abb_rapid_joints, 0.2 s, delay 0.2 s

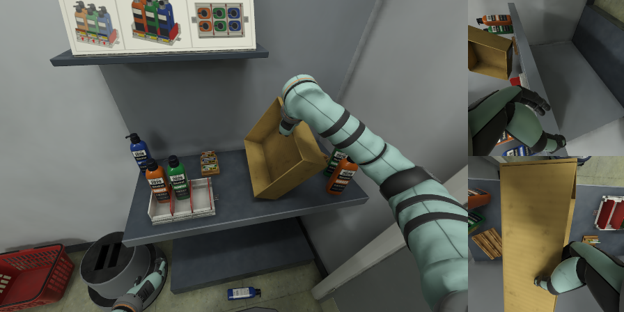R joints 58 51 -28 105 84 -127 -44, 583 -312 1122, 74 -60 -30, 0 44 -90, 0, tips 14 34 104, 17 45 105, 4 44 105. L joints 0 51 -55 127 -20 -56 28, 336 187 809, 67 36 -65, -49 87 -2, 45, tips 13 -10 104, 17 -68 106, 3 -69 105. Torso joints 298. Base. Head -11 38. Camera 125 -24 1433, 72 -15 -67, -19 -98 1
T_ROB_R: MoveAbsJ [57.6,51.2,-28.3,104.7,84.1,-127.0,-44.4], vmax, fine, tool0;
T_ROB_R: g_MoveTo 0.0;
T_ROB_R: Set_thumb [13.8,33.7,104.0];
T_ROB_R: Set_index [17.0,44.9,105.4];
T_ROB_R: Set_middle [3.6,43.6,105.1];
T_ROB_L: MoveAbsJ [-0.4,50.6,-54.7,126.6,-20.4,-56.1,28.2], vmax, fine, tool0;
T_ROB_L: g_MoveTo 45.2;
T_ROB_L: Set_thumb [12.8,-10.3,104.3];
T_ROB_L: Set_index [17.4,-67.6,105.6];
T_ROB_L: Set_middle [3.2,-68.5,105.0];
Set_torso [298.0];
Set_base [0.0,0.0,0.0];
Set_head [-11.2,37.8];

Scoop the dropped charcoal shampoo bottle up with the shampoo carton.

T_ROB_R: MoveAbsJ [57.6,50.6,-28.2,103.1,82.9,-125.8,-46.3], vmax, fine, tool0;
T_ROB_R: Set_thumb [15.2,54.8,94.7];
T_ROB_R: Set_index [16.4,27.8,97.2];
T_ROB_R: Set_middle [4.1,33.9,99.4];
T_ROB_L: MoveAbsJ [0.5,50.1,-54.8,125.9,-19.3,-56.3,27.7], vmax, fine, tool0;
T_ROB_L: g_MoveTo 44.9;
T_ROB_L: Set_thumb [12.9,-10.4,104.3];
T_ROB_L: Set_index [17.3,-67.9,105.6];
T_ROB_L: Set_middle [3.3,-68.2,105.1];
Set_base [-82.6,56.9,-0.1];
